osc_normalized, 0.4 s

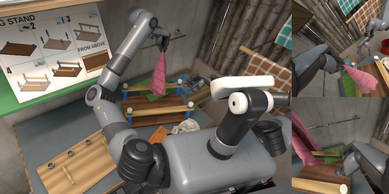R 547 -177 1025, 13 68 -72, 98 -18 0, 39, tips 17 19 123, 26 74 125, 6 74 124, -15 74 121. L 616 -15 1235, 6 -17 -98, -30 94 -18, 0, tips 15 -41 124, 24 -52 125, 6 -46 124, -13 -47 121. Base. Camera -156 283 1730, 67 -20 -71, -23 -97 7

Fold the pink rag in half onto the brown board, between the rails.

[0.249, 0.158, -0.010, 0.192, 0.002, 0.229, 0.40, 0.002, 0.037, -0.001, -0.004, -0.033, -0.002, 0.000, -0.015, 0.000, 0.000, 0.000, 0.000, 0.000, 0.000, 0.000, 0.000, 0.000, 0.000, 0.99, 0.000, 0.000, 0.000, 0.000, 0.000, 0.000, 0.000, 0.000, 0.000, 0.000, 0.000, 0.000, 0.000, 0.000, 0.000]
